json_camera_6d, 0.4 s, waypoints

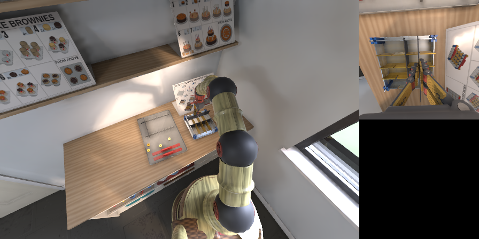R 146 -46 1152, 0 57 82, -36 -77 53, 2. Base. Camera 1866, 0 -56 -83
{"arm": {"position": [0.146, -0.046, 1.152], "rotation": [-0.931, 0.301, -0.205, -0.364, -0.766, 0.530], "gripper": 0.002}, "base": [0.000, 0.000, 0.000]}

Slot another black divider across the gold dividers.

{"arm": {"position": [0.144, -0.043, 1.158], "rotation": [-0.931, 0.302, -0.203, -0.364, -0.768, 0.527], "gripper": 0.000}, "base": [0.000, 0.000, 0.000]}
